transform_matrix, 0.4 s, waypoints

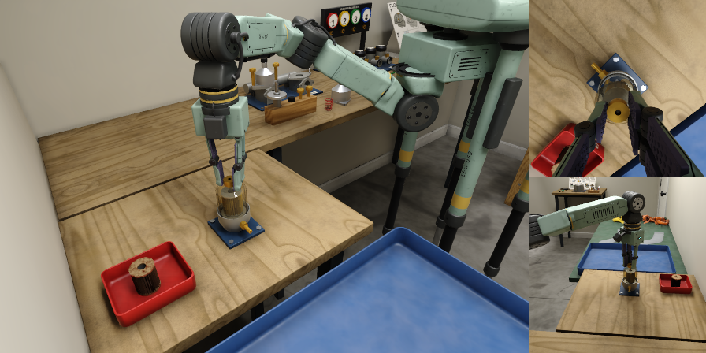R 761 241 131, 0 0 -100, -93 37 0, 24. Base. Camera 789 769 463, -15 -83 -54, -98 21 -5
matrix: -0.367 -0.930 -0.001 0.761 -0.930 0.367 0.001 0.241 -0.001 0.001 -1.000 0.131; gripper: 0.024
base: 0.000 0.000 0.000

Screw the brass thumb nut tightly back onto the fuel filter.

matrix: -0.334 -0.942 -0.001 0.760 -0.942 0.334 0.001 0.241 -0.001 0.001 -1.000 0.132; gripper: 0.015
